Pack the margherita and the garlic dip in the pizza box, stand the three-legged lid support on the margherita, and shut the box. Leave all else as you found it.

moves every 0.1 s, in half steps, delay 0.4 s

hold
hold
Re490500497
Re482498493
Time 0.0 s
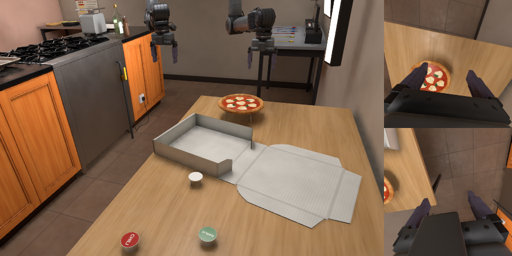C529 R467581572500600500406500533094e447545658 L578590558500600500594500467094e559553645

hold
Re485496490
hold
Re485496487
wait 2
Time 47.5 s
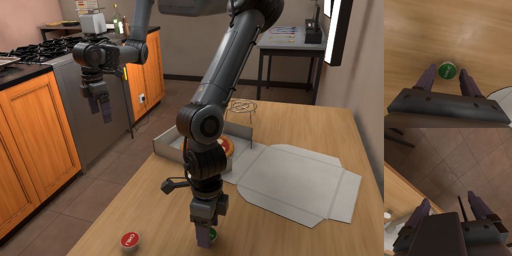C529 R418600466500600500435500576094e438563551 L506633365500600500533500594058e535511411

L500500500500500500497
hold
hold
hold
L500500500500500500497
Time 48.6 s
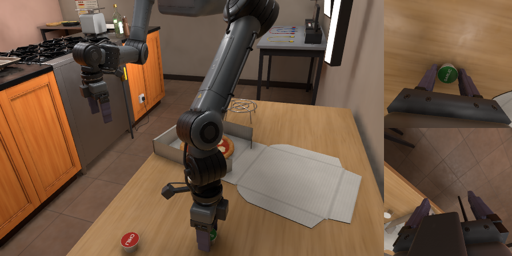C529 R418600466500600500435500576094e438563551 L506636364500600500533500594052e534513411

hold
L500500500500500500497
hold
L500498500
L498486499
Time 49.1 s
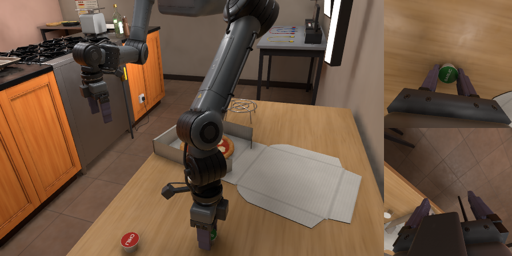C529 R418600466500600500435500576094e438563551 L506636364500600500533500594043e534513411

L500472497
L501454498
L500442500
L500436500
L500438500
L500450500
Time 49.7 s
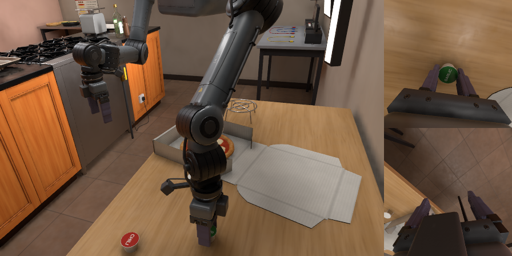C529 R418600466500600500435500576094e438563551 L506631364500600500533500594042e535511411

L500466500
L499484502
hold
hold
hold
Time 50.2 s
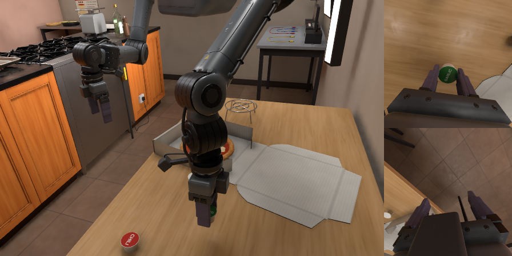C529 R418600466500600500435500576094e438563551 L506616364500600500533500594042e544500409

L498482509500496500500
L495462519500494500500
L491458529500492500500
L487464547500490500500
L481468570500488500500
L474472590500486500500
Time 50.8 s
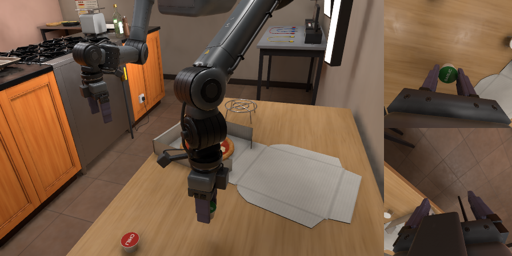C529 R418600467500600500435500576094e438563551 L506613365500600500532500595042e546498409

L470478608500486500500
L467482618502486501500e517492504
L467490621503486500500e500496500
L466494620501484498500e485502496
L466500623500484500500e472504493
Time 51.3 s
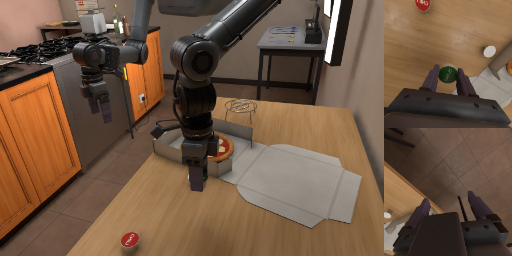C529 R418600466500600500435500576094e438563551 L502603381500600499522501598042e556493410

L465504621502486501500e460514492
L465506621502486501500e448518491
L466512623500484500500e428520490
L467518621501484498500
L467524618503484500500
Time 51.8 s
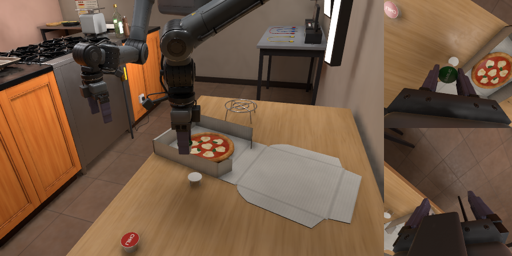C529 R418600466500600500435500576094e438563551 L492600415500600499508501600042e555493410

L469536609502484501500
L473544595500484500500
L482550566500486500500
L489554535500490500500
L497566516e480538515
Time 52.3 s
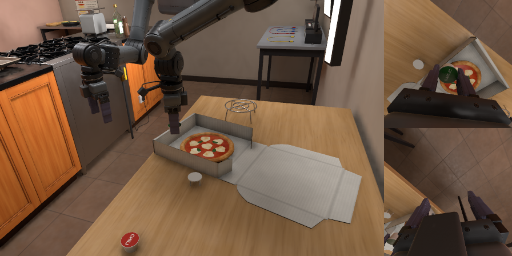C529 R418600466500600500435500576094e438563551 L483604449500600500493500600042e534500408

L498576506502498501500e490538515
L499570502
L501558498
L501544498
L500530500
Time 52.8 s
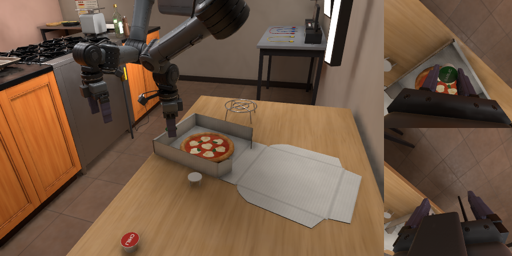C529 R418600466500600500435500576094e438563551 L479620465500600500483500599042e518514413

L500514500
L500504500500500500509
hold
hold
hold
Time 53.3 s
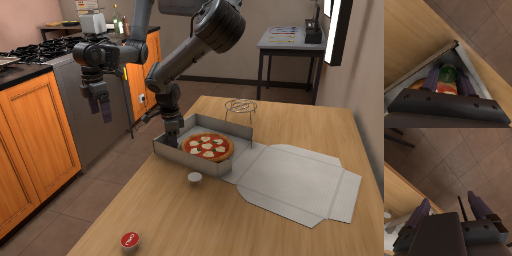C529 R418600467500600500435500576094e438563551 L479635465500600500482500598042e517521417

hold
hold
hold
hold
L500478500
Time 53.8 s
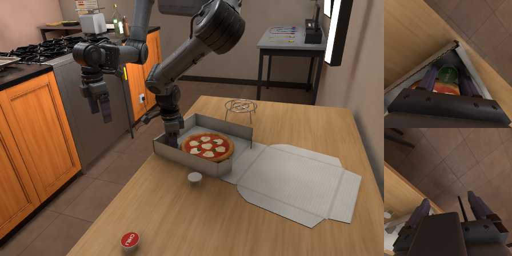C529 R418600466500600500435500576094e438563551 L479635465500600500482500598051e517522417

L500454500
L500434497
L501420498
L501422496500498497500
L503434490501496493504
L507448467505494488500e509456486
L513460438506490484506e523454485
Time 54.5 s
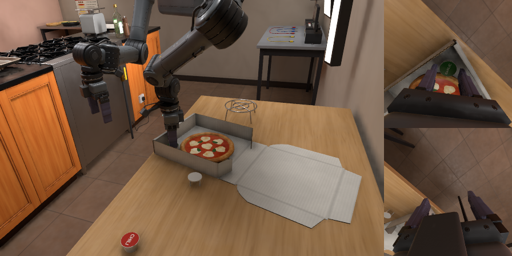C529 R418600466500600500435500576094e438563551 L479626465500600500482500598051e519517414

L520474407505486478500e533460486
L524486390508486475500e532470490
L524498383509486476500e524478494
L527508385508486478500
L531522393505486478500
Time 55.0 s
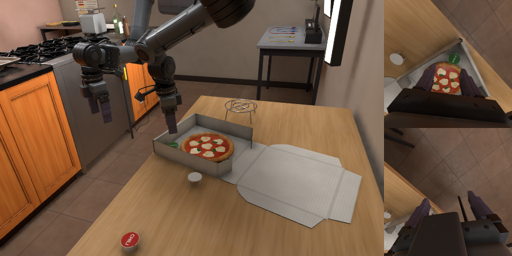C529 R418599466500600500435500576094e438563551 L481608454510599503476499597057e524503410

L532534407504488480500
L531540437506490484500
L527542465505492488500
L522542482502496491500
L518536494501498493500
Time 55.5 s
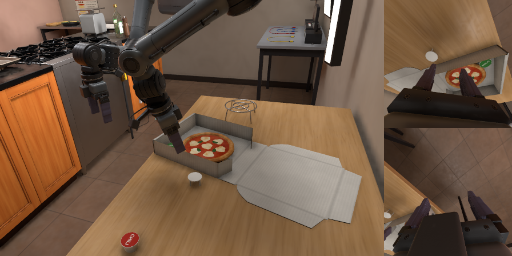C529 R418600466500600500435500576094e438563551 L488610423530594513462499593057e525502409

L510520500
L503506500
hold
hold
L506514502
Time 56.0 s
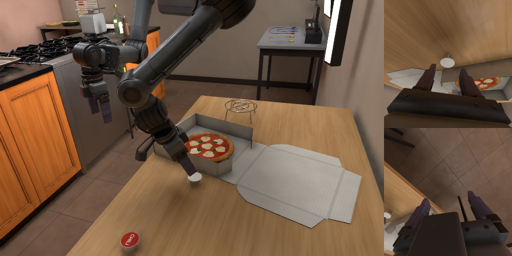C529 R418600467500600500435500576094e438563551 L495620416538591519457499590057e521507411

L513530506
L516540508
L519544508
L518540507
L515530504
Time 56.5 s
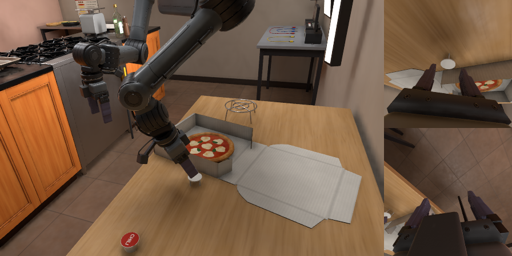C529 R418600466500600500435500576094e438563551 L495622416538591518457500590057e521509411

L506516502
L500506500
hold
hold
L500498500500500500497
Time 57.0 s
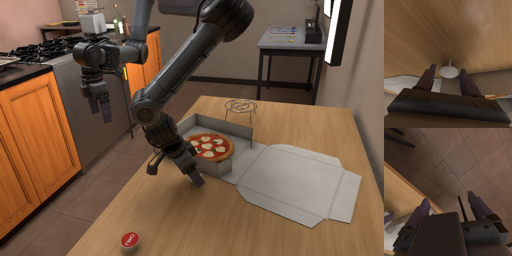C529 R418600467500600500435500576094e438563551 L500633418538591518457500590057e521515413

hold
L500500500
hold
L500500500500500500497
L500500500
L500500500500500500497
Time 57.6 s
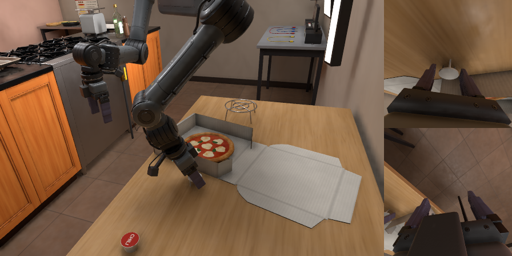C529 R418600466500600500435500576094e438563551 L500633418538591518457500590057e521515413

hold
L500500500500500500497
hold
L500500500500500500497
hold
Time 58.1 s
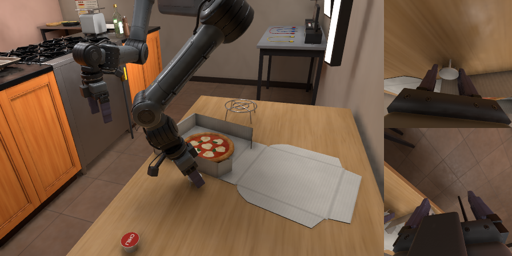C529 R418600466500600500435500576094e438563551 L500633418538591518457500590048e521515413

L500500500500500500497
hold
L500498500
L500486500500500500497
L501472498
L501454498
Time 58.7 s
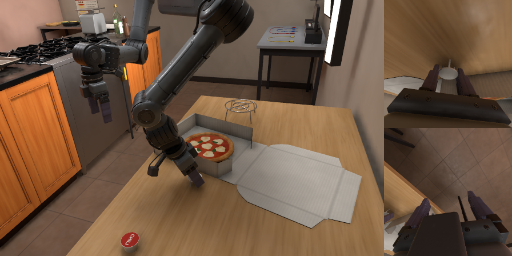C529 R418600466500600500435500576094e438563551 L500633418538591518457500590042e521515413

L502440501e520460485
L500436500e521456487
L500438500
L500450500
L500466500e507476495
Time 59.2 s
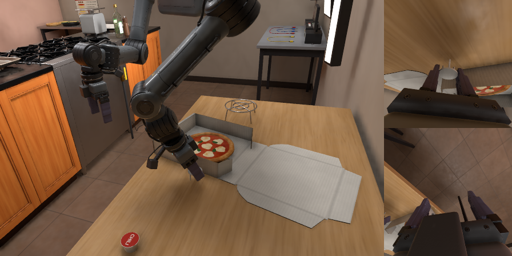C529 R418600466500600500435500576094e438563551 L500625418538591518457500590041e524511412

L502484501e500484497
L500496500
hold
hold
L501482506500492500500
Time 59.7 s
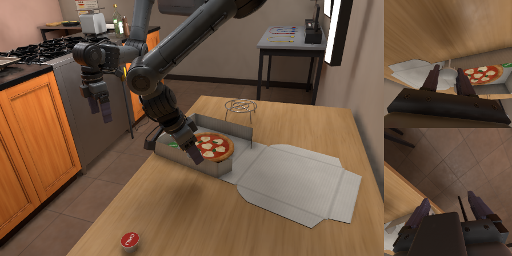C529 R418600466500600500435500576094e438563551 L500612418538591518457500590041e529502409

L503462513500484500500e518476494
L505456522500480500500e521464494
L508458538500474500500
L512460564500462500500
L518464588500452500500
L524476606501448498500
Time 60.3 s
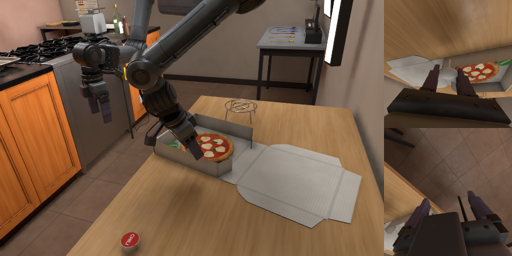C529 R418600467500600500435500576094e438563551 L501608419537591520452500588041e531498408

L527490615501444498500
L522506617502442501500
L522520609502444501500
L517532586500452500500
L512540564500460500500
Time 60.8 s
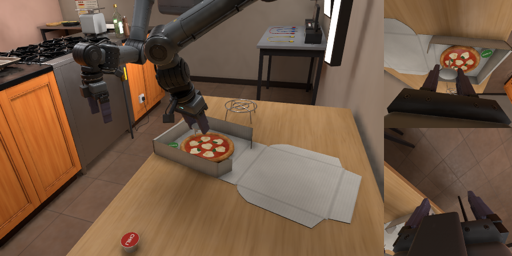C529 R418600466500600500435500576094e438563551 L505598439527591532423500563041e547495408

L507552539502470501500
L505564522502476501500
L501574511500486500500
L499578504
L499568502
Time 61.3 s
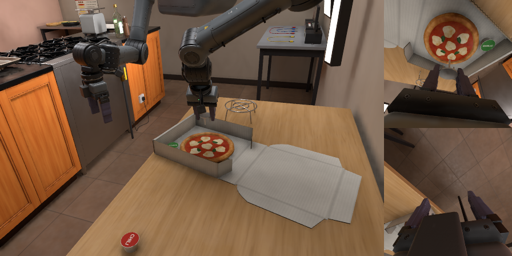C529 R418600467500600500435500576094e438563551 L510604465509591541402500520041e561500412

L501554498e474524500
L501540498e480516499
L498526499e489512501
L500514500e494506501
L503504500500500500517
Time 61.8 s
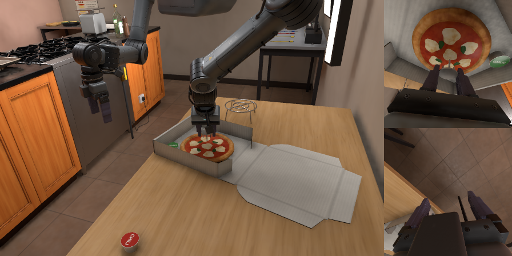C529 R418600467500600500435500576094e438563551 L511623469504591542400500509041e556510413

hold
L500500500
hold
hold
hold
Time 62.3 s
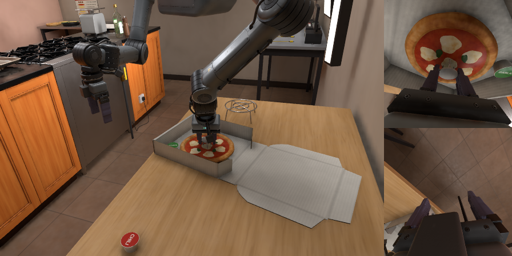C529 R418600466500600500435500576094e438563551 L511630469504591542400500509041e553513413

L499480492
L497460482
L499440470
L498430467
L497440472
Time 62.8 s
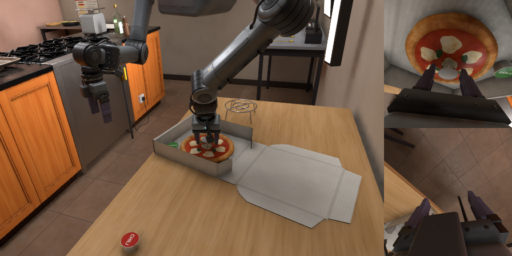C529 R418600467500600500435500576094e438563551 L511630469504591542400500509058e553513413

L498458480
L498478490
hold
L500500500
hold
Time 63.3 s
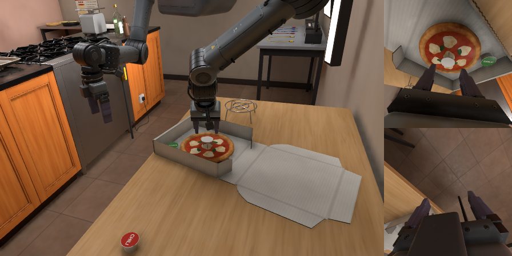C529 R418600466500600500435500576094e438563551 L510614461503591542400500509058e561504413

hold
B500500505
B500500513
L503500500 B499499522
B499499530
B500499538
B500499546
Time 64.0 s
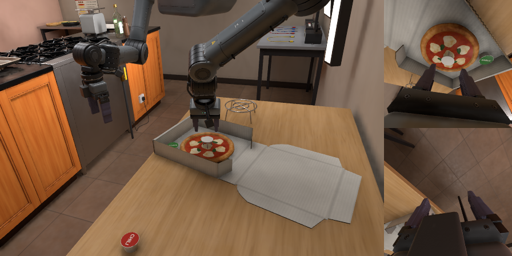C529 R418600466500600500434500575094e438563551 L510612460503591542400500508058e563502413

B499499554
B499499560
B499499565
B499499570
B499499574
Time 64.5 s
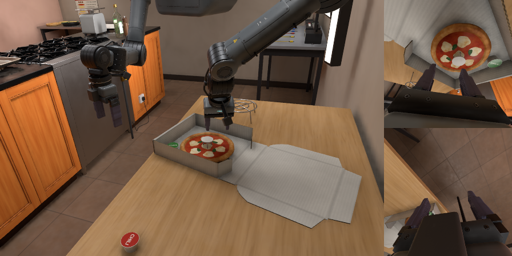C529 R429599456500600500425500566094e438563543 L521612462498591542400500496058e579502423

B499499576
B499498578
B499498579
B499499579
B499499577
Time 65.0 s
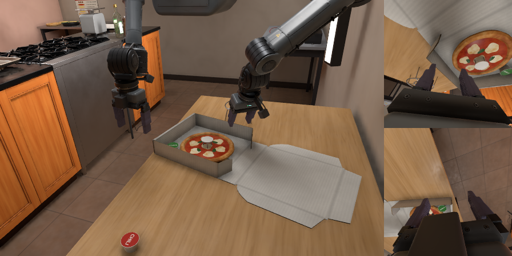C529 R458600440500600500409500542094e442563523 L544612472486591540406500467058e614502454

B500498575
B500498572
B499499568
B499499563
B499499557
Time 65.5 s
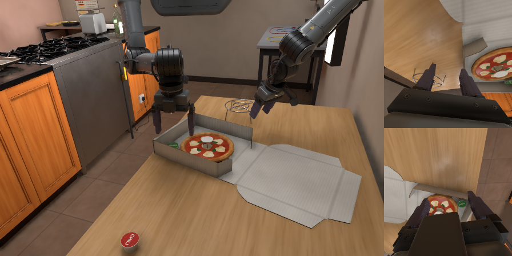C529 R489600433500600500401500516094e449563510 L563612487476591534418500442058e633502485

B499499550
B500499542
B500500534
B500500526
B500500518
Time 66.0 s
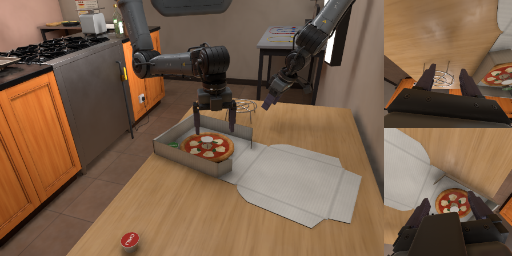C529 R518600434500600500400500490094e460563498 L575612505468591527436500423058e644502521

B500500509
hold
hold
hold
hold
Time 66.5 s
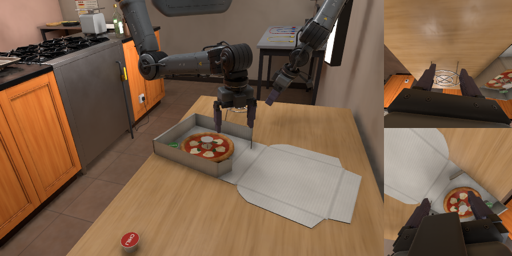C529 R531600437500600500402500478094e466563494 L580612515465591523446500416058e646502539

R501498496488496498494 L496490489498500499497
R500498490477492496486 L490480474498500496495
R497498487471488497500 L482478456497502495500
R497498485467486499476 L476480438497502495500
R499502479461482497500 L469484418495502493500
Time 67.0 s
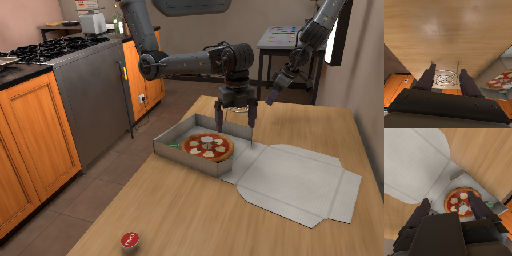C529 R532600437500600500403500478094e466563494 L580612515465591523446500416058e646502540

R500504472454476493488 L462490401495502493500
R500510469452468492500 L459496393495502493500e459506399
R500512466457464493492 L459504396496502492500
R503514471468466492500 L464516405495502491500
R502516476478468492500 L470528420495502493497
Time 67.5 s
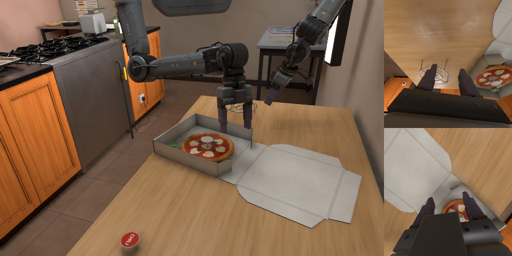C529 R532599432504596471406494466070e454565492 L575607501469593520445500417053e643503528

R503528471488460493500 L478536445497500495500
R501540464496452492500 L487538463495500496500
R497550472512458495500 L494538479
R494552482526472500500 L498536490498500499500
R496546492527484505500 L502520494
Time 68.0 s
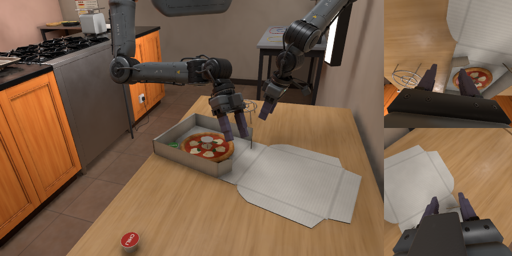C529 R532603424525579444420484442051e438567495 L564610474476596517443500418053e630506503

R498536499523492506500 L501506498498500499500
R500522503515498504500
hold
R497500500
hold
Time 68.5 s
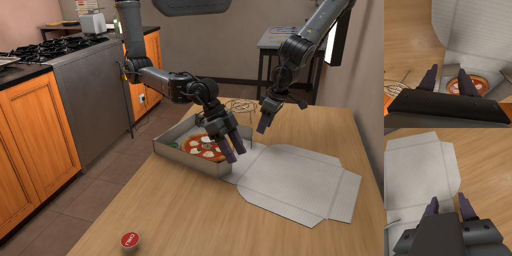C529 R531615418542584465442496419051e450570504 L562619468478596515443500418050e624512498

hold
hold
R500518500 L500518500
R500538500 L500538500
R493550505 L493548505
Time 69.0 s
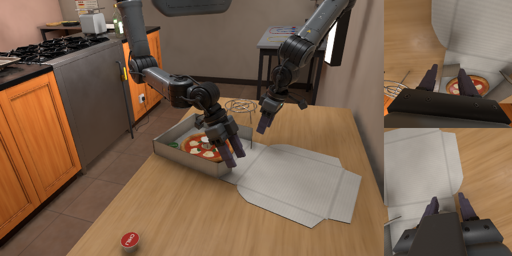C529 R531618418541587471443500418051e454569503 L562619468479597515443500418050e624512498

R487550510 L485548509500502500500e479524491
R473532520 L473532517e482516490
R463510526 L462510523
R456502526 L462500531
R453500519 L465500536
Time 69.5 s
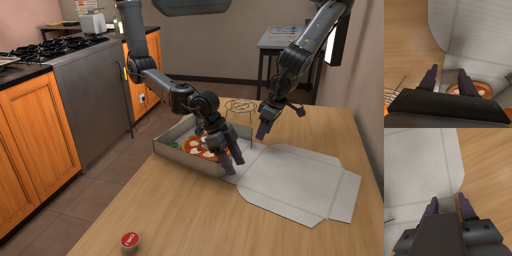C529 R530626418541587471443500418051e452569503 L561627469479597515443500418050e622516498

R458500510 L475500536
R465502505 L484500531
R480500502 L493500518
hold
hold
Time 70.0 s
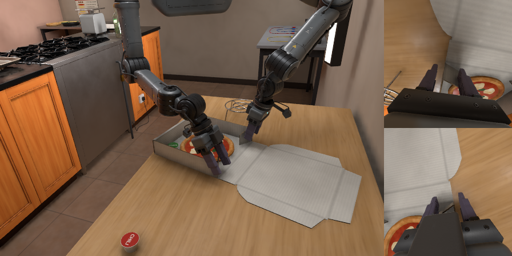C529 R520629424541587471443500418051e445571510 L552630477479597515443500418050e619519497

R501500498500500500461 L500500500500500500461
hold
hold
hold
hold
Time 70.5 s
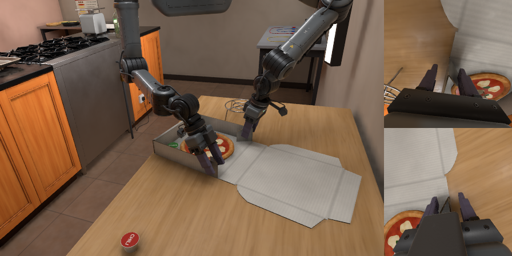C529 R516629425541587471443500418051e443571512 L551630480479597515443500418050e619520498

R500500500
hold
R500500500500500500497
hold
R500500500500500500494
R500500500500500500531 L500500500500500500531
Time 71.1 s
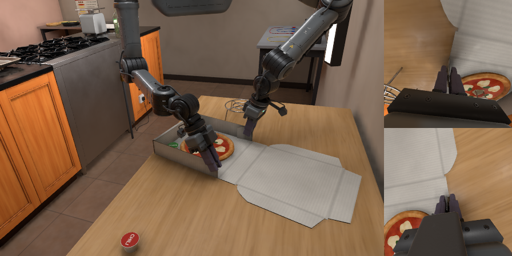C529 R516629425541587471442500418012e443571512 L550630480479597515442500418011e619520498

hold
hold
hold
hold
hold
hold
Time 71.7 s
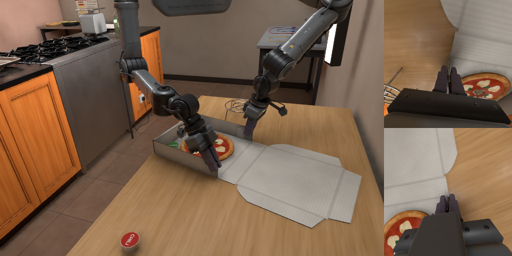C529 R516629425541587471443500418012e443571512 L550630480479597515443500418011e619520498

hold
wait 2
R500480500 L500480500
R500458500500498500503 L500460500
R501444498494494501500 L501444498
R503440497489488504506 L505438497
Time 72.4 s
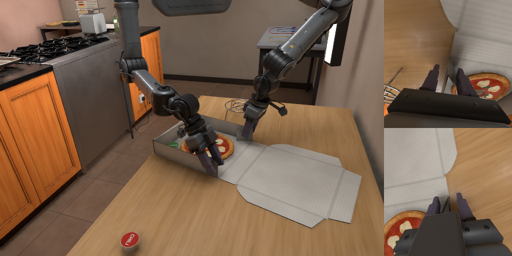C529 R516629424541587471442500418042e443571512 L550630480479597515443500418042e619520498

R504456495482478506500 L514444483498500496500
R509474489474468510508 L525458466495500491497
R510484485467458512500 L541474441493500489497e500466484
R515486482462450515505 L558488418492500488497e495466481
R519488480462446518500 L569502407490500487500
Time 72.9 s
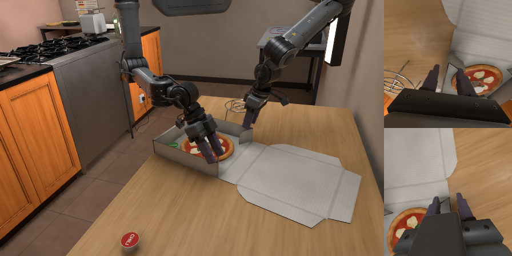C529 R517616424541586469449494414048e442571512 L551617479479597514443500418042e624513498

R521490478462446518505 L571514405492500488500
R522494477461446519500 L564528413492500488500
R525496476461446519504 L554538425492500488500
R525498476462448521500 L541542448493500489500
R525500476462448521504 L527542468495500493500
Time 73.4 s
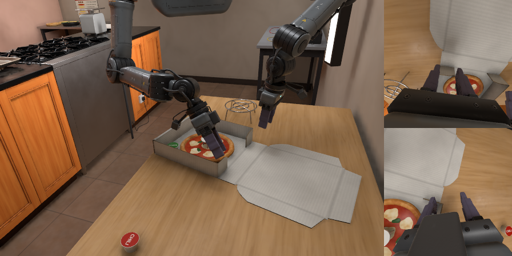C529 R520612420545580461488462408059e431569502 L564612462489599507443500418039e623507495

R526500475462448521500 L514542483497500495500
R526502475461448522500 L508538491495500496500
R525504476462448523500 L501522496
R526506478462448523500
R526506478461448525500
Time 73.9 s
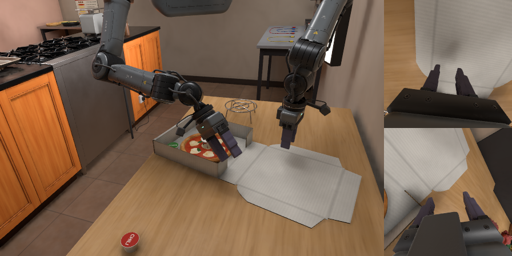C529 R527611413551574457541435436072e425561486 L577622444498600502443500418039e616510490

R525508476461448525500
R525510479462448523500
R525514479462448523500
R522516479461448525500
R521518481461450525500
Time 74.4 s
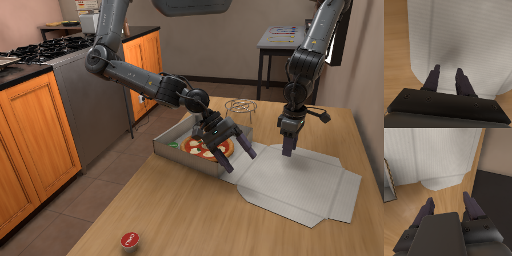C529 R534613407556571457576435492072e427553473 L578627442500600500443500418039e614513489

R517518486468456523500
R512520489473462520500
R509522492475464518500
R505524494475466518500
R505522497480472515500
